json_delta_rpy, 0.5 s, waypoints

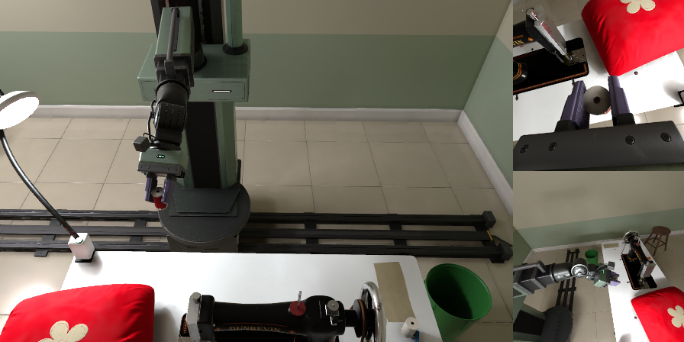R 660 36 253, 82 -9 -57, -11 -99 0, 26. Camera 1251 259 907, -72 -1 -69, -1 100 0

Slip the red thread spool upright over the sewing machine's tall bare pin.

{"arm": {"position": {"x": 0.0, "y": 0.1, "z": 46.9}, "rotation": {"roll": 0.1, "pitch": 1.1, "yaw": 0.0}, "grip": 0.21}}
